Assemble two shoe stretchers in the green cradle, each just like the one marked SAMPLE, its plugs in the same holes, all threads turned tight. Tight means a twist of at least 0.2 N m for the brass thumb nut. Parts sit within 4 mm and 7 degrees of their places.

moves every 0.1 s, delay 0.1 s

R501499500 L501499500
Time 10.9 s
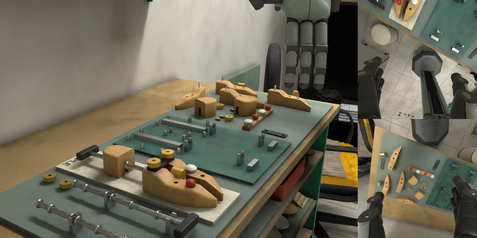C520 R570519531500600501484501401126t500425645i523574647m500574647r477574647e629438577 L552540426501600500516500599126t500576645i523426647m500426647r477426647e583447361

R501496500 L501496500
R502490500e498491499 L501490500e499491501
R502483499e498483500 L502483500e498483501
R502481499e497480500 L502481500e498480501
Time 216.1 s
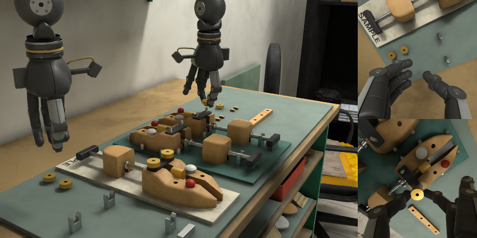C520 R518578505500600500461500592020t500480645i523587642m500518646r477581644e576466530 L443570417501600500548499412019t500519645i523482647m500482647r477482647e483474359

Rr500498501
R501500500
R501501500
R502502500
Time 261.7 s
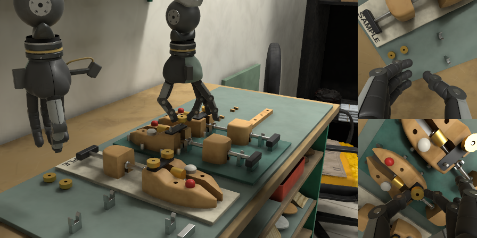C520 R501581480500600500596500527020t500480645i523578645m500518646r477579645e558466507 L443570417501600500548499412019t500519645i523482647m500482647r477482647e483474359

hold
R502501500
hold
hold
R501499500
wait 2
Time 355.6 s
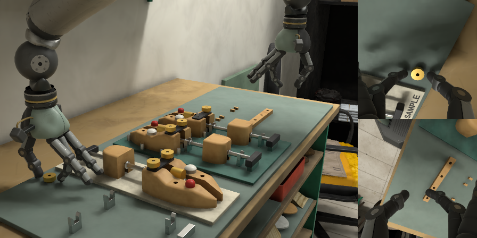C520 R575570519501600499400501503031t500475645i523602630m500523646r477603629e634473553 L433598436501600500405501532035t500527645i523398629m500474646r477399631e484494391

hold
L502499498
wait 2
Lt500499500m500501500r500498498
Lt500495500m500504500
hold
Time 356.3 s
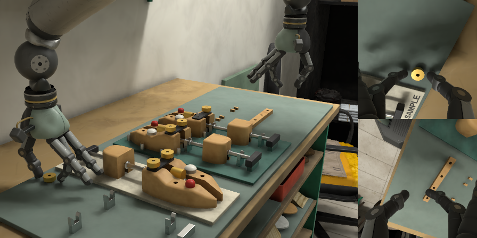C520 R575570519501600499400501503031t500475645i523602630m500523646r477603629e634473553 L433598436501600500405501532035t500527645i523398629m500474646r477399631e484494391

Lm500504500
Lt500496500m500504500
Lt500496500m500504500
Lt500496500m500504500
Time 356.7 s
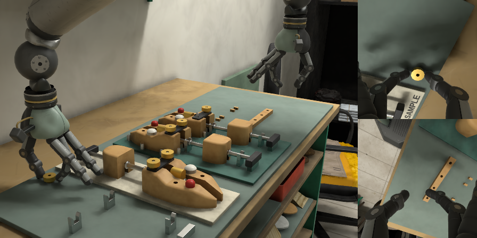C520 R575570519501600499400501503031t500475645i523602630m500523646r477603629e634473553 L433598436501600500405501532026t500523645i523398629m500478646r477400632e484494391

Lt500498500m500504500
Lm500503499
Lt500494498i500504503m500509497r500500499
Lt500490496i500506505m500515494r500503503
Li500506505m500515494r500506505
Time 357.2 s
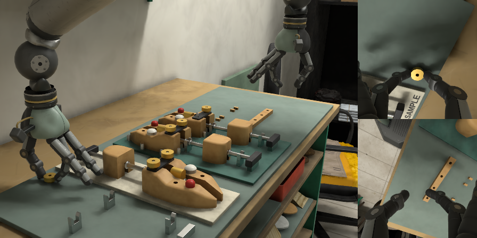C520 R575570519501600499400501503031t500475645i523602630m500523646r477603629e634473553 L433598436501600500405501532021t500521645i523399631m500481646r477402633e484494391

L501497499t500489496i500506505m500515494r500506505
L501487498i500506505r500506504
L502473499501499500500t500490497i500507505r500505503
L505459501501494500500i500507504r500504502e498473492
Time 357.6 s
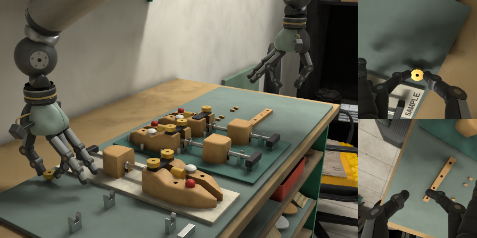C520 R575570519501600499400501503031t500475645i523602630m500523646r477603629e634473553 L433594436501600500405501532020t500519644i523406636m500482646r477409638e484492390

L511452505500488500500i500507504r500506503
L523457515500477500500i500507504r500507504
L536470525500468499500i500507504r500507504e502485503
L542482530500462499500i500507504r500507503e503490510
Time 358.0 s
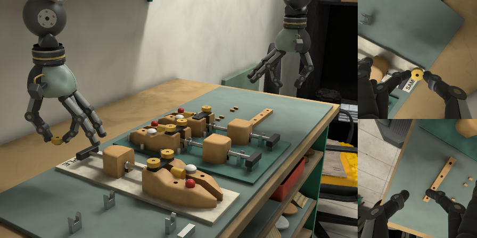C520 R575570519501600499400501503031t500475645i523602630m500523646r477603629e634473553 L439576441500600501400500506020t500519644i523415641m500482646r477415642e483481384

L545489533500457500500
L544495531500455500500
L542498530500455499500i500502501r500502501e504504520
L540499530500454499500e507494525
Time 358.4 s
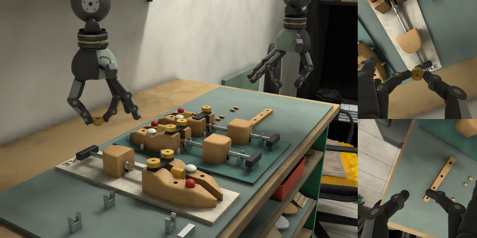C520 R575570519501600499400501503031t500475645i523602630m500523646r477603629e634473553 L458573454500600500416500446020t500519644i523420645m500482646r477421644e483479387

L539499529500454499500e509490527
L540499528500454500500e510491527
L540499528501453500500e511492528
L541499530501453500500e512496528
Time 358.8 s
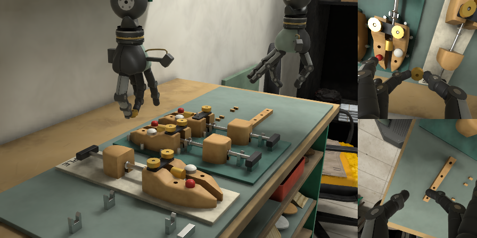C520 R575570519501600499400501503031t500475645i523602630m500523646r477603629e634473553 L475573467500600499469499405020t500519644i523421645m500482646r477422645e487476397

L542499530501452499500e514499531
L545500532501452499500e517499534
L545500533501455500500e518504534
L546503532500459500500e519512534
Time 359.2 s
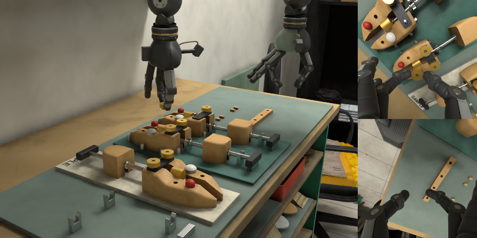C520 R575570519501600499400501503031t500475645i523602630m500523646r477603629e634473553 L494573481500600500538500408020t500519644i523421645m500482646r477422645e493474410

L544506530500464499500e521516534
L534510525501473500500
L521514515501484500500
L511511506501492500500
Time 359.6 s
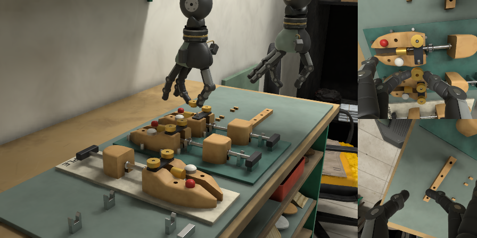C520 R575571519501600499400501503031t500475645i523602630m500523646r477603629e633473553 L510576494500600500576500435020t500519644i523421645m500482646r477422645e501479423

hold
hold
hold
L500499499500500500500
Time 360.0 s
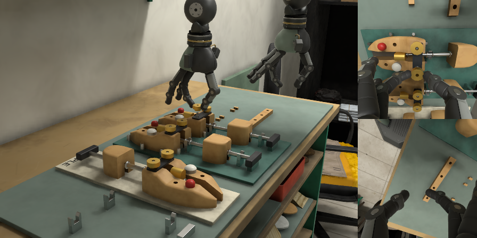C520 R575570519501600499400501503031t500475645i523602630m500523646r477603629e633473553 L512578495500600500579500438020t500519644i523421645m500482646r477422645e502482425

hold
hold
hold
L500501497
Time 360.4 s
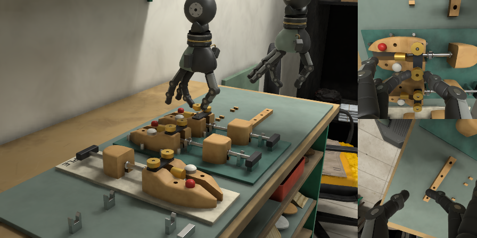C520 R575570519501600499400501503031t500475645i523602630m500523646r477603629e633473553 L512579495500600500579500438020t500519644i523421645m500482646r477422645e503482425

L500502498
L501502498
L501502499
L501503499
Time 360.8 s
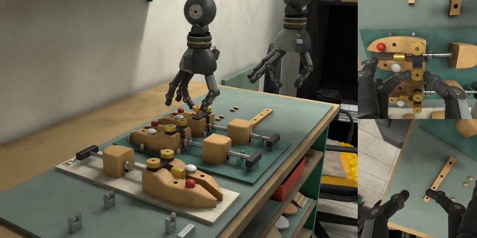C520 R575570519501600499400501503031t500475645i523602630m500523646r477603629e633473553 L512580495500600500579500438020t500519644i523421645m500482646r477422645e502483425

L500502498
L500502498
L500504498
L501504498
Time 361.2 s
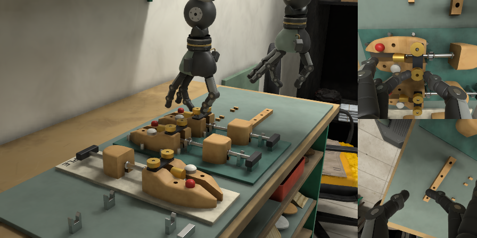C520 R575570519501600499400501503031t500475645i523602630m500523646r477603629e633473553 L512581495500600500579500438020t500519644i523421645m500482646r477422645e503484426

hold
L501500499
hold
L500499498
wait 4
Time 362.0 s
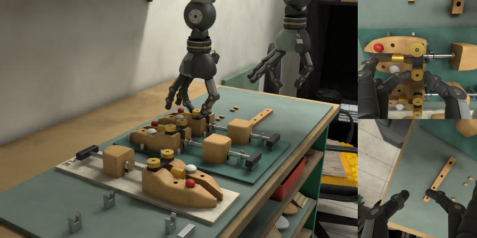C520 R575570519501600499400501503031t500475645i523602630m500523646r477603629e633473553 L512582495500600500579500438020t500520645i523421645m500482646r477422645e503484426

hold
L500499499500509500500
L500499499500522500500
L500499499500538500500
L500499499500552500500e507485506
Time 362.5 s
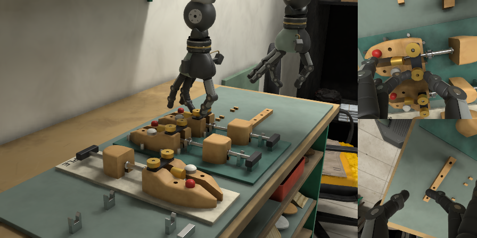C520 R575570519501600499400501503031t500475645i523602630m500523646r477603629e633473553 L512582495501600500563500422020t500520645i523421645m500482646r477422645e503483426

L501499500500558500500
L501499500500560500500
L500499499500560500500
L500499499500559500500e509484506
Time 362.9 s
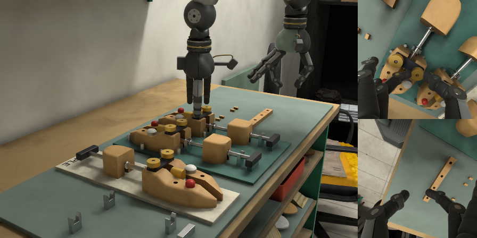C520 R575570519501600499400501503031t500475645i523602630m500523646r477603629e634473553 L512582495501600499482499402020t500520645i523421645m500482646r477422645e505477428

L500499499501560500500
L501499499501559500500e512482507
L501499499500558500500
L501498499500558500500
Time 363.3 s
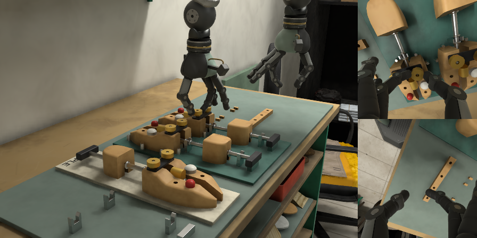C520 R575570519501600499400501503031t500475645i523602630m500523646r477603629e633473553 L512582495501600500412500452020t500520645i523421645m500482646r477422645e509469430

L501499499500557500500e505496503
L501499498500557500500e500503501
L500499498500557500500e499503500
L500499498500557500500e500501500
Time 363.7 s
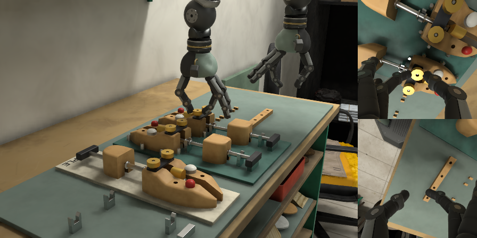C520 R575570519501600499400501503031t500475645i523602630m500523646r477603629e633473553 L512582495501600499406501534020t500520645i523421645m500482646r477422645e512466431

L500499499500557500500e501503502
L501499499500557500500e501503502
L501499499501552500500e499503500
L501499498501544500500e497505499
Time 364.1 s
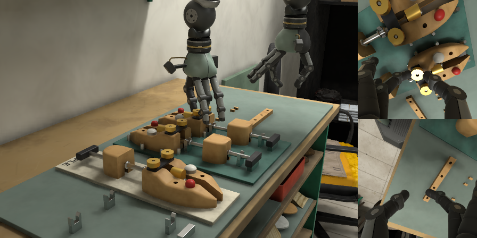C520 R575570519501600499400501503031t500475645i523602630m500523646r477603629e633473553 L512582495501600499463501593020t500520645i523421645m500482646r477422645e512466431

L500499498500529500500e497508500
L500499498500513500500
hold
hold
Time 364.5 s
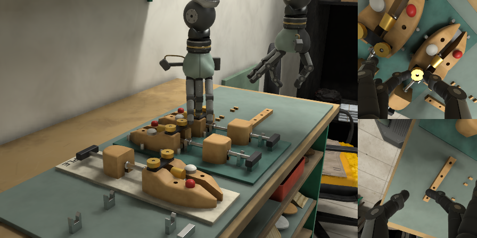C520 R575570519501600499400501503031t500475645i523602630m500523646r477603629e633473553 L512582495501600499498501600020t500520645i523421645m500482646r477422645e510468430

L501499499500497500500t500492497m500510497
L500499499500491500500t500498499m500503499e497509500
L500499499500472500500t500501500m500499500e491519497
L500498498500454501500
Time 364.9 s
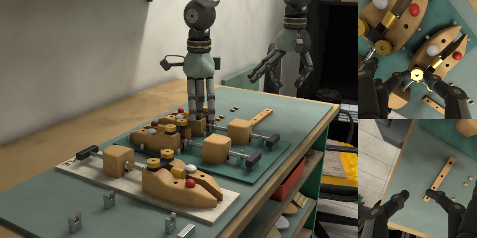C520 R575570519501600499400501503031t500475645i523602630m500523646r477603629e633473553 L512582495501600499487501599021t500520645i523421645m500481646r477422645e510469430

L500498497500446501500t500501500
L501498498500444500500t500501500m500500499
L501498498500444500500t500503500m500499500e496513498
L500499498500443500500
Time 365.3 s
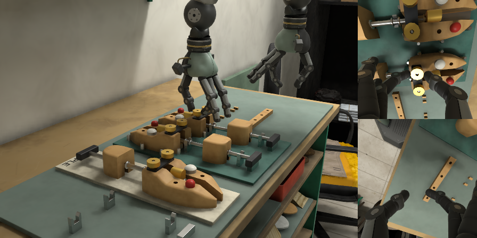C520 R575570519501600499400501503031t500475645i523602630m500523646r477603629e633473553 L512582495501600500420501560024t500521645i523421645m500479646r477422645e505477428

L501500498500444500500m500499500
L500500498500445500500i500489494r500489494e499511500
L500499498500444500500t500501500i500486492m500499500r500486492e500506501
L500499498500445500500i500486492r500486492e503501503
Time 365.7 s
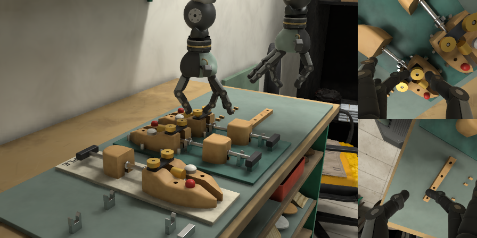C520 R575571519501600499400501503031t500475645i523602630m500523646r477603629e634474553 L512582495501600500402500480028t500524645i523417643m500478646r477418643e503482426

L500499498500445500500i500488492r500487492e503499503
L501499498500444500500i500491493r500490493e502503502
L501499498500444500500m500499501r500491493e502504502
L500500498500444500500r500494495e502501502
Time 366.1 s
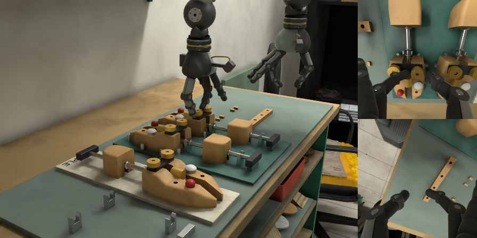C520 R575570519501600499400501503031t500475645i523602630m500523646r477603629e633473553 L512582495501600499450500414028t500524645i523403634m500478646r477403634e503482426

L500499499500445501500i500496496e501501502
L501499498500444501500r500497498e501501502
L501500498500444500500e503500503
L500501498500446500500i500495496e500503501
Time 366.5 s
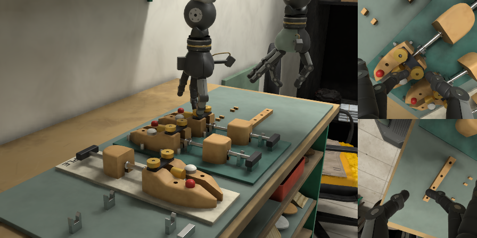C520 R575570519501600499400501503031t500475645i523602630m500523646r477603629e633473553 L512582495500600499530499405030t500524645i523403634m500477647r477397629e504482427

L500500498500452500500
L500500498501461500500
L500501498500478500500i500496497
L501500498500493500500
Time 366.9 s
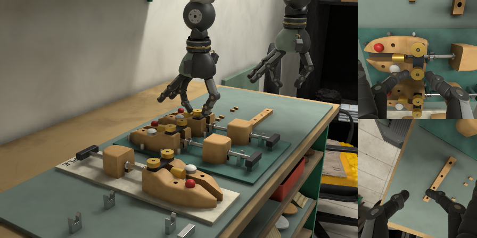C520 R575570519501600499400501503031t500475645i523602630m500523646r477603629e633473553 L512582495501600499582499443029t500524645i523399631m500477647r477397629e503485426

hold
L501499499
Lt500499500m500502500
L501499499500502500500t500495500m500506500
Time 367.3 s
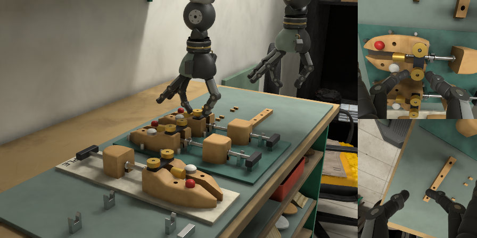C520 R575570519501600499400501503031t500475645i523602630m500523646r477603629e633473553 L512582495501600499583499445029t500524645i523397629m500477647r477397629e503486426

L501498499501503500500
L501498499501505501500t500495500m500506500
L501498499500508501500t500499500m500503499
L501499499500516500500t500496498i500502502m500509496r500502501e504494504
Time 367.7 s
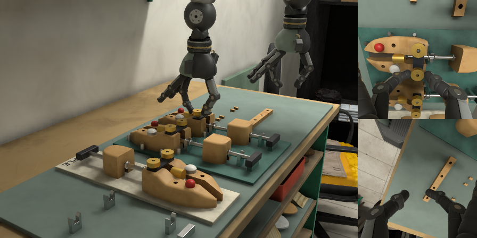C520 R575570519501600499400501503031t500475645i523602630m500523646r477603629e633473553 L512582495500600500580500440023t500521645i523397629m500480648r477397629e503485426

L500499499500525500500t500492497i500506505m500515494r500505504
L500499498500540500500t500489496m500517493r500506505
L501498498500552500500i500506505m500515494r500506505e505486504
L501498498500558500500t500489496i500506505m500515494r500506505
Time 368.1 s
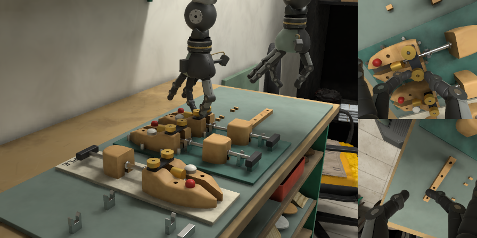C520 R575570519501600499400501503031t500475645i523602630m500523646r477603629e633473553 L512582495500600499544499410020t500521645i523402633m500483646r477402633e504482427

L500498499500560500500i500506505r500506505
L500499499500559500500i500507505r500507505e509483506
L501499499500558500500
L500498499500559500500
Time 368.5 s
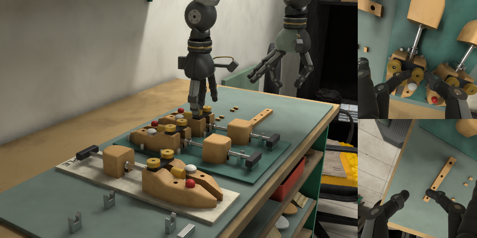C520 R575570519501600499400501503031t500475645i523602630m500523646r477603629e633473553 L512582495500600499457500410020t500520645i523409639m500483646r477409638e506475429

L500498499500558500500i500504502r500505503e511484506
L500498499500558500500i500505503r500505503
L501498499500556500500e507492504
L501499499500556500500i500505503r500503502e502500502
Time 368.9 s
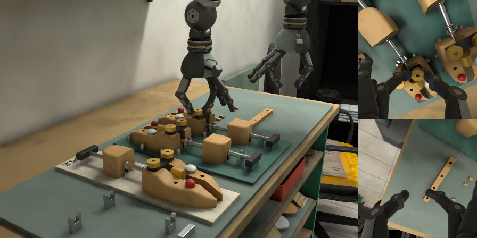C520 R575570519501600499400501503031t500475645i523602630m500523646r477603629e633473553 L512582495500600499403500474020t500520644i523414641m500483646r477414642e511467431

L500500498500556500500e500501500
L500499498500556500500e501501501
L500498498500556500500e500503501
L500499499500557500500r500499499e500503501
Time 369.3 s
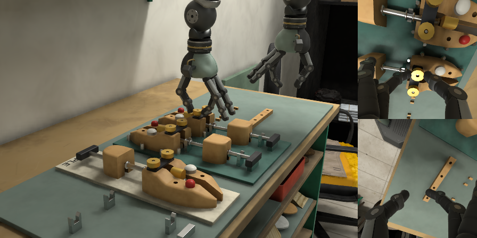C520 R575570519501600499400501503031t500475645i523602630m500523646r477603629e633473553 L512582495500600500416501555020t500520644i523418644m500483646r477416643e511467431

L501499499500556500500e501501501
L501498498500551501500e499505501
L501499498500544501500r500502501e496508499
L500499498500529500500
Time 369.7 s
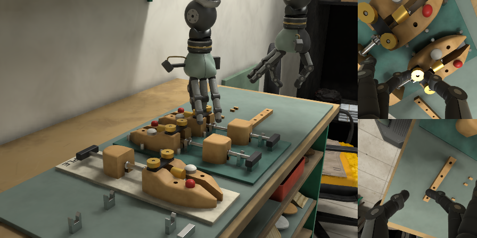C520 R575570519501600499400501503031t500475645i523602630m500523646r477603629e633473553 L512582495500600499480501598020t500520644i523418644m500483646r477416642e511467431

hold
hold
L501498499501500500500
hold
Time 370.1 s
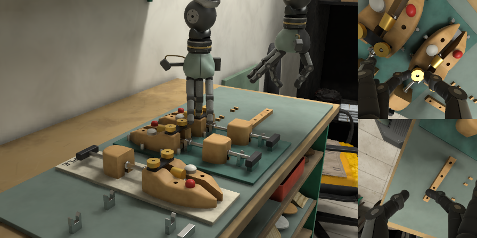C520 R575570519501600499400501503031t500475645i523602630m500523646r477603629e633473553 L512582495500600499498501600020t500520644i523418644m500483646r477418644e510468430

hold
L500499498500497500500t500492498m500511497r500501500e498507500
L500499498500491500500t500498499m500503499r500501500e495513499
L501499499500473500500t500501500m500499500r500499500
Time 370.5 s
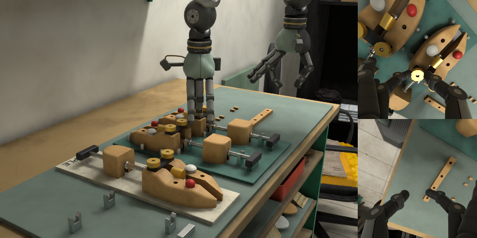C520 R575570519501600499400501503031t500475645i523602630m500523646r477603629e633473553 L512583495500600500494501600020t500520645i523418644m500482646r477419644e509469430

L501498499500455500500r500499500
L501497498500446500500t500501500
L501498498500444500500t500501500m500500499
L500499498500443500500t500503500m500499500
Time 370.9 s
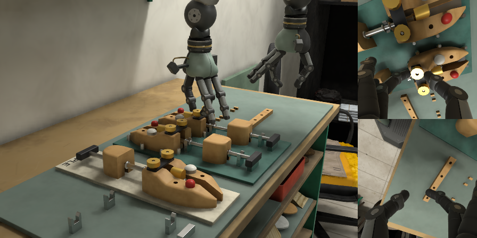C520 R575570519501600499400501503031t500475645i523602630m500523646r477603629e633473553 L512582495500600499434501575024t500522645i523418644m500480647r477417644e506475428

L500499498500444500500t500502500e497515499
L500499498500444500500m500499500
L500499498500444500500i500490494m500498500r500490494e501510501
L500500498500444500500i500489493r500487491e502501502
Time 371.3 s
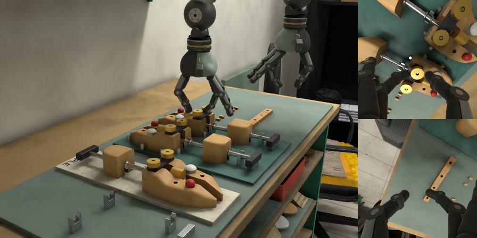C520 R575570519501600499400501503031t500475645i523602630m500523646r477603629e633473553 L512582495501600500400501501027t500524645i523418644m500479647r477418644e504482427

L501499499500444501500t500501500i500485490r500486491e504498504
L501498498500445500500i500488491m500499500r500489492e502503502
L501499498500445500500i500491493r500491493e500503501
L500500498500443500500i500494495e500502501
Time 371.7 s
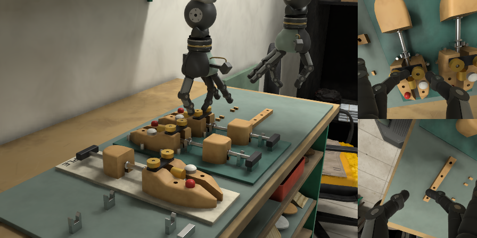C520 R575570519501600499400501503031t500475645i523602630m500523646r477603629e634474553 L512582495501600499432500427029t500524645i523402633m500478647r477402633e504482427

L500499499500444500500r500497497e501501502
L500499498500445500500e502499502
L501499499500444501500e500500501
L501500498500445501500r500497497e500504501
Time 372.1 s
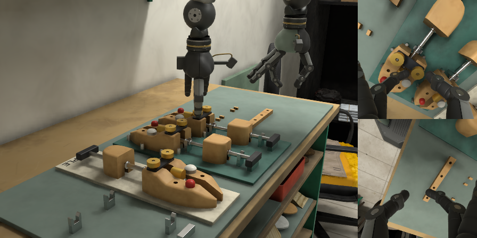C520 R575570519501600499400501503031t500475645i523602630m500523646r477603629e633473553 L512582495501600499509499400029t500524645i523398630m500477647r477400632e504482427

L500501498500445500500r500497497e500506501
L500501498501451500500r500497497
L500501498500462500500
L500500498500478500500r500497498
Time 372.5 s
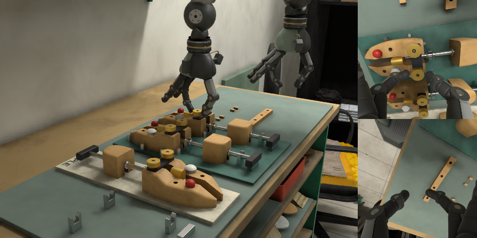C520 R575570519501600499400501503031t500475645i523602630m500523646r477603629e633473553 L512582495501600499575499434029t500525645i523398630m500477647r477401632e503485426

L501499498500492500500
Lr500496496
Lr500498498
hold
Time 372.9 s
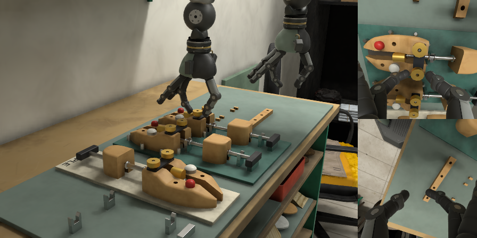C520 R575570519501600499400501503031t500475645i523602630m500523646r477603629e633473553 L512582495501600499583499444029t500525645i523398630m500477647r477399630e503486426

hold
hold
L500500498
hold
L500499498
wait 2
L501499499501501500500t500497500m500503500
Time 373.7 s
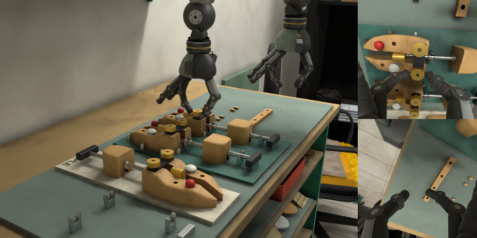C520 R575570519501600499400501503031t500475645i523602630m500523646r477603629e633473553 L512583495501600499583499444029t500525645i523398630m500477647r477398629e503487426

L501498499501503500500t500495500m500505500
L501498498500505500500
L500499498500508501500t500495500m500505500
L500499499500516501500t500498500m500503499
